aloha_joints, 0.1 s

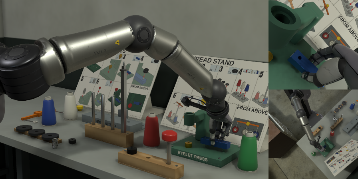R joints 116 34 -17 61 50 -27 -61, 577 -467 50, 2 13 -99, 97 -24 -1, 18, tips 12 24 104, 19 54 105, 5 54 105, -9 36 47. Torso joints 742. Base. Camera -644 -742 461, 89 40 -20, 41 -91 1
[2.022, 0.600, -0.291, 1.057, 0.873, -0.472, -1.073, 0.23, 0.012, 0.024, 0.104, 0.019, 0.054, 0.105, 0.005, 0.054, 0.105, -0.009, 0.036, 0.047, 0.742, 0.000, 0.000, 0.000]

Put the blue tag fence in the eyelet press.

[2.001, 0.606, -0.276, 1.044, 0.876, -0.466, -1.080, 0.05, 0.015, 0.051, 0.093, 0.018, 0.041, 0.100, 0.004, 0.041, 0.099, -0.009, 0.036, 0.047, 0.742, 0.000, 0.000, 0.000]
